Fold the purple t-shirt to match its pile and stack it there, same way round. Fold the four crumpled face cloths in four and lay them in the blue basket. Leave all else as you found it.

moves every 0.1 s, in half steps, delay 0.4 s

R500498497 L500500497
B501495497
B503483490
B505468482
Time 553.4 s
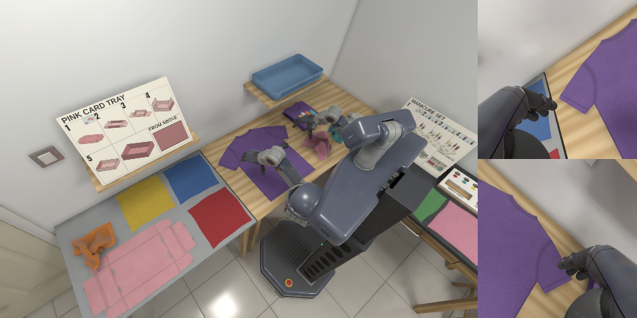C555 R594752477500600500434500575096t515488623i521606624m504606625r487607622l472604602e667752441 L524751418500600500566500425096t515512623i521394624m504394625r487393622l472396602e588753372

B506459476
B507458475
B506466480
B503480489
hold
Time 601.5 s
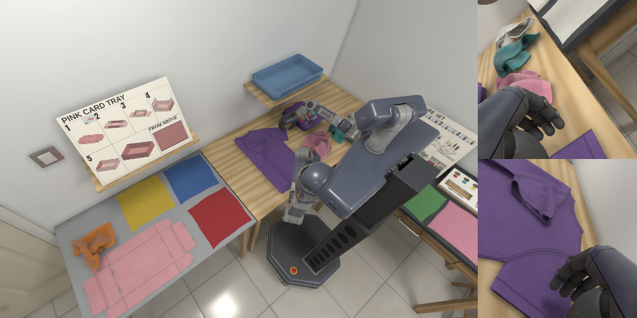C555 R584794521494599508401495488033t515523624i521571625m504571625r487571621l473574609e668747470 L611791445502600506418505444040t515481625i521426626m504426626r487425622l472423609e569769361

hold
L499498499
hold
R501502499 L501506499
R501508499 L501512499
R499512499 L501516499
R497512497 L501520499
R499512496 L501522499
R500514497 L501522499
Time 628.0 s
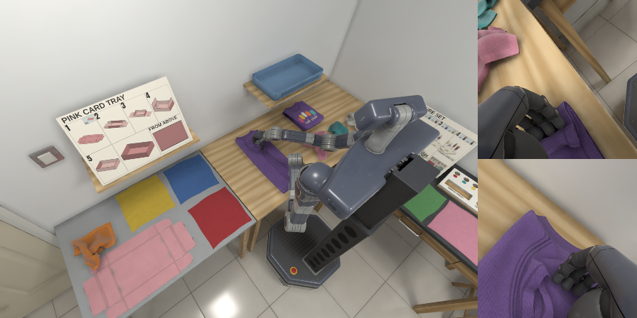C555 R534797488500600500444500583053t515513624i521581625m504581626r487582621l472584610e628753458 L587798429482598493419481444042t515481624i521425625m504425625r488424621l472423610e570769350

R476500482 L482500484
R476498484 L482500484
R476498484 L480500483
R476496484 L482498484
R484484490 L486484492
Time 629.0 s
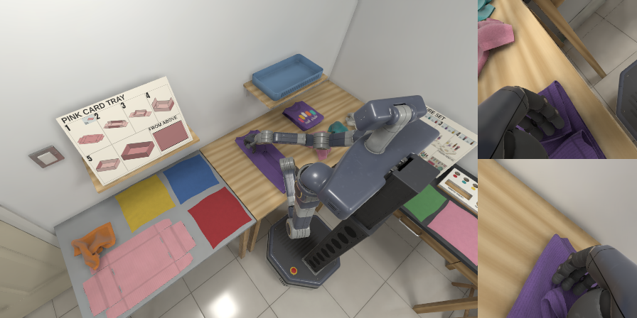C555 R522793481500600500444500583053t515513624i521581625m504581626r487582621l472584610e617747456 L578793422481598493419481444042t515481624i521425625m504425625r488424621l472423610e572769345

R499478499 L497476500
hold
L501498499
hold
L501500499
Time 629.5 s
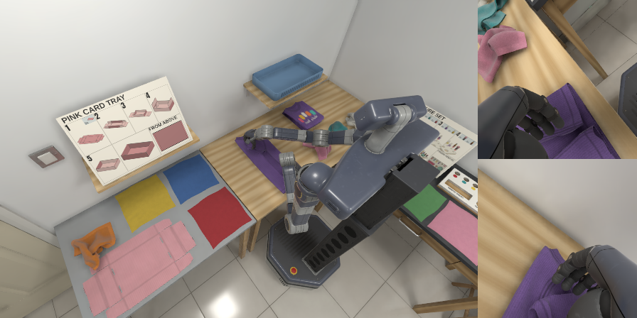C555 R521786481500600500444500583053t515513624i521581625m504581626r487582621l472584610e615744459 L576785422481598493419481444042t515481624i521425625m504425625r488424621l472423610e571770350

hold
R503500500
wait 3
R517500520503496506500m500499500r501499500l500499500 L484496507503490497500
R531504540506494511500t500502500i500499500r501498500l500498500 L466494514506480494500
R535506547507494513500t500501500 L459494518504476493500
R534504545507494513500r500498500 L460496520504474493500
R534506545507492513500t500505500i500497500m500498500 L460496517507474493500
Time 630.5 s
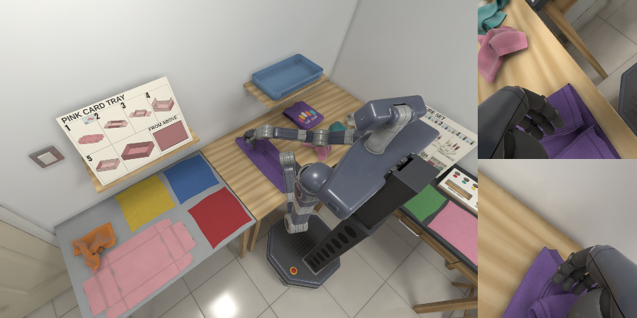C555 R522786483499600501442499582053t515513624i521581625m504581626r487582621l472584610e617746459 L574785423482598494421482442042t515481624i521425625m504425625r488424621l472423610e571770351

R534506545507492513500t500500501i500499500m500499500l500499500 L459494516506476494500
R533504547507494513500t500505500i500497500m500498500r500499500e547514504 L460494517506476494500
R533504547507494513500t500501500i500499500r500499500l500498500 L462494518504476493500
R534506545507492513500t500500499 L460496517504476493500
R533506544506492511500t500499500m500499500r500499500 L460496517506476494500
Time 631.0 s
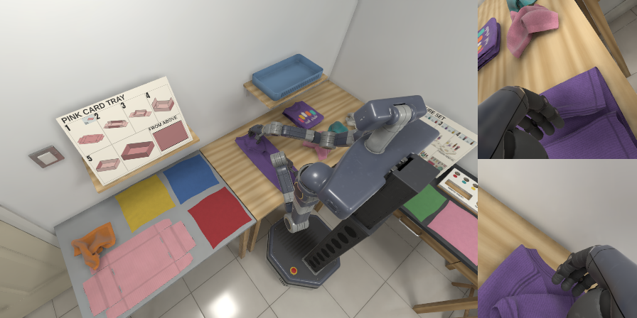C555 R531788496487599507438486577048t515516624i521579625m504579626r488580621l472582610e632753460 L563784428491599495436490424042t515481624i521425625m504425625r488424621l472423610e572770353

R520506540501494504500 L459494516506476494500
R506510534497494500500t500501500r500499500 L460494520506476494500
R499510530496494499500i500499500m500499500 L460500534506476494500
R499510530494494497500i500499500r500499500l500499500 L460502548504476496500
R499508530494494497500 L462502552503478497500
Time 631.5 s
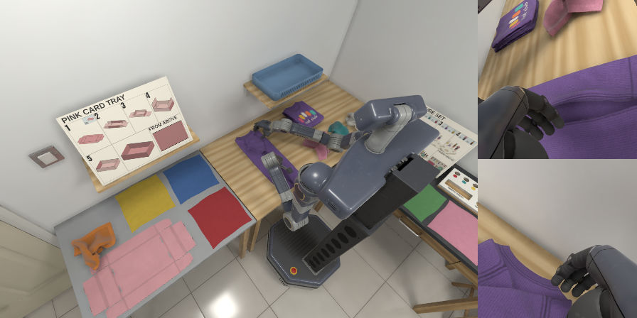C555 R539790509477597510435477572047t515516624i521578625m504578626r488579621l472580610e642756460 L553782433498600498454498411042t515481624i521425625m504425625r488424621l472423610e571770356

R500508528494494500500r500499500 L463502554503478497500
R499508527496494499500i500499500m500499500 L463504554503478497500
R500508525494496497500 L463504554503478497500
R500504514 L460502554504476499500
R500500503 L460502554504476499500t500501500m500499500l500499500
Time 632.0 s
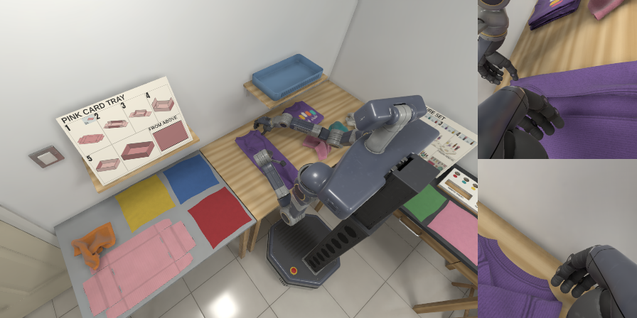C555 R538793517478597504430482569045t515517624i521577625m504577626r488578621l472579610e640751466 L542783446503600502475502403042t515481624i521425625m504425625r488424621l472423610e567769365

L463502554504478496500
L463502554504478496500
L462502555504478499500
L460504554504476499500
L462504552503476497500
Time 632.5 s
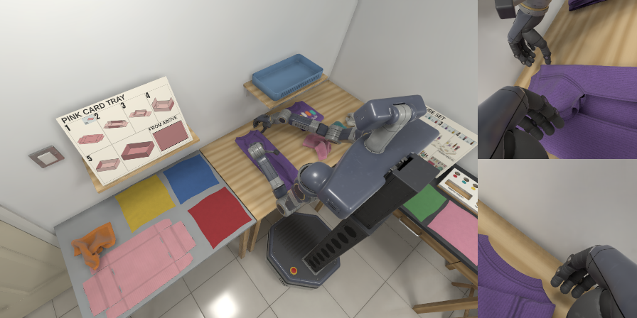C555 R538794521479598501429484568044t515517624i521576625m504576626r488577621l472579610e638748468 L532784460505600504495505400042t515482624i521425625m504424625r488424621l472422610e563767375

L463502554503478497500i500499500r500499500
L463502554504478499500e491478545
L462504552504478499500
L470508547503484497500
L475512540503490497500
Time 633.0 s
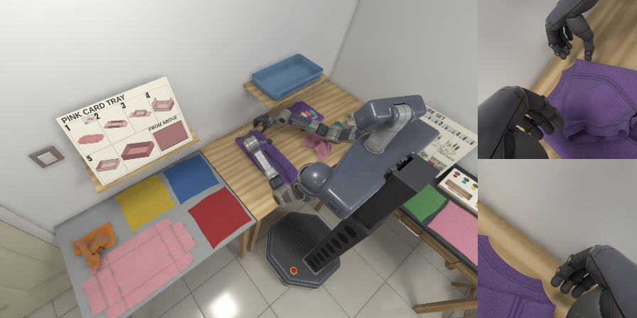C555 R538794521479598501429484568044t515517624i521576625m504576626r488577621l472579610e638748468 L521785476507599508516507402043t515482624i521425625m504424625r488424621l472422610e558762386

L476516538501492499500
L476518538501492499500
L476518538503494500500
L477516537503494500500
L477516540501494499500
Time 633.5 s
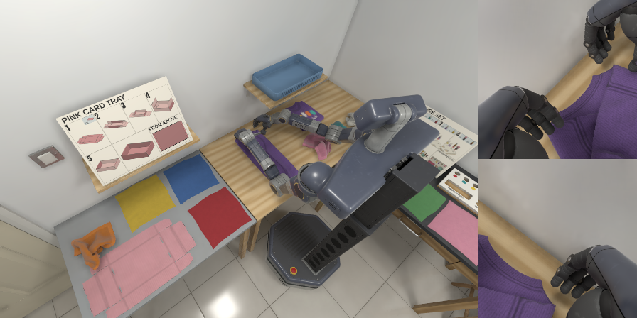C555 R538794521479598501429484568044t515517624i521576625m504576626r488577621l472579610e638748468 L513788490509599511531508405043t515482624i521424625m504424625r488423621l472422610e555756396

L479514535501494499500
L486508520
L497502506500498500500
hold
L503496497
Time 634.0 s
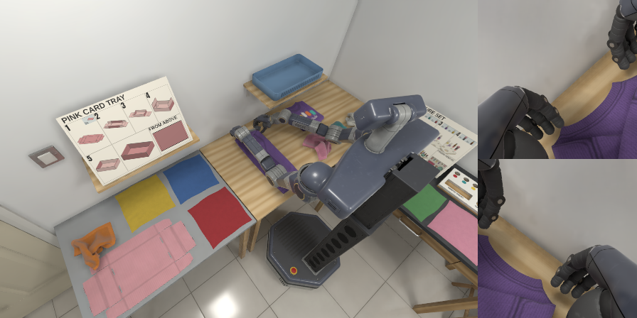C555 R538794521479598501429484568044t515517624i521576625m504576626r488577621l472579610e638748468 L506794502510599513537508408043t515482624i521424625m504424625r488423621l472422610e550748405

hold
hold
hold
R500500497500498500500
hold
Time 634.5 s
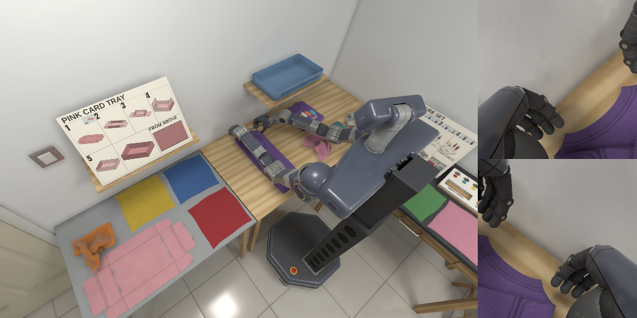C555 R538794521479598501429484568044t515517624i521576625m504576626r488577621l472579610e638748468 L505794503510599513538508408043t515482624i521424625m504424625r488423621l472422610e549747405

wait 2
R500502497499500499500 L500502497
R497506497497498497500 L500508497499500499500
R497510497496498496500 L500512497
R496512499496498493500 L500512500497500500500
R494514497496496493500 L500514500496502499500
